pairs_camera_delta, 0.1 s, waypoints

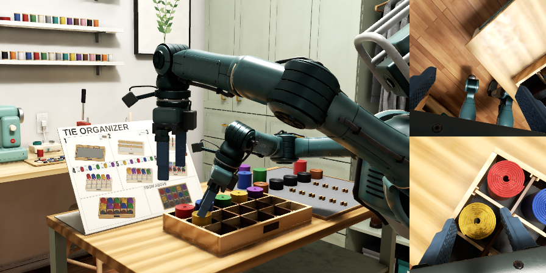R -4 182 1151, -44 88 17, 5 -16 99, 60. L -64 60 895, -2 99 16, 21 -15 97, 110. Base. Camera 443, 2 -99 -16

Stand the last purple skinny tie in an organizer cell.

R: position x=+10 y=-24 z=+26 rotation rx=+0.0 ry=+0.3 rz=+0.3 | L: position x=+0 y=+1 z=+0 | base forward=+0 left=+0 turn_left=+0.0
